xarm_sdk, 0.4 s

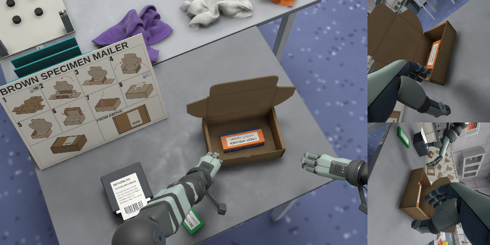R 460 -190 137, 46 3 -89, 37 90 22, 46, tips 13 10 105, 18 68 105, 3 69 105, -10 69 102. L 509 87 105, 1 -2 -100, -77 64 -2, 72, tips 12 3 104, 18 -82 106, 3 -82 105, -10 -81 102. Base. Camera 179 221 1287, 39 -8 -92, -23 -97 -2
right.set_servo_cartesian([460.1, -189.9, 136.9, 165.8, 23.9, 151.8])
right.set_gripper_position(483)
right.move_thumb(12.7, 10.0, 104.6)
right.move_index(18.0, 68.3, 105.5)
right.move_middle(3.3, 68.5, 105.5)
right.move_ring(-10.4, 68.7, 101.7)
left.set_servo_cartesian([508.5, 87.3, 105.1, -178.8, -0.2, -129.9])
left.set_gripper_position(761)
left.move_thumb(12.4, 3.1, 104.1)
left.move_index(17.7, -81.6, 105.6)
left.move_middle(3.4, -81.7, 105.3)
left.move_ring(-10.4, -81.3, 102.5)
base.move(0.0, 0.0, 0.0)

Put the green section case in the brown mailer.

right.set_servo_cartesian([460.0, -189.7, 137.0, 165.9, 23.9, 151.8])
right.set_gripper_position(486)
right.move_thumb(12.8, 10.1, 104.9)
right.move_index(18.0, 68.5, 105.5)
right.move_middle(3.3, 68.6, 105.4)
right.move_ring(-10.4, 68.9, 101.7)
left.set_servo_cartesian([457.2, 136.3, 101.7, -178.0, -0.2, -147.5])
left.move_thumb(12.5, 3.1, 104.2)
left.move_index(17.6, -81.6, 105.6)
left.move_middle(3.4, -81.9, 105.3)
left.move_ring(-10.4, -81.5, 102.4)
base.move(0.1, -0.1, 0.0)
